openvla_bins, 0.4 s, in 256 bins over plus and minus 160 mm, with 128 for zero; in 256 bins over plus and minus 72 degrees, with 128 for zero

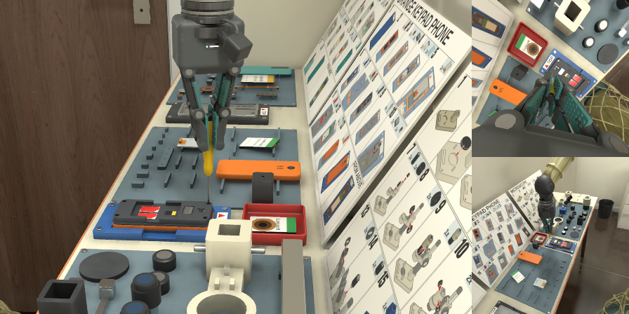R -36 -33 790, -1 92 39, -97 8 -22, 6. Base. Camera 404, 0 -92 -39

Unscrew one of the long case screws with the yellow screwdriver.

128 131 129 128 152 137 0 128 128 128
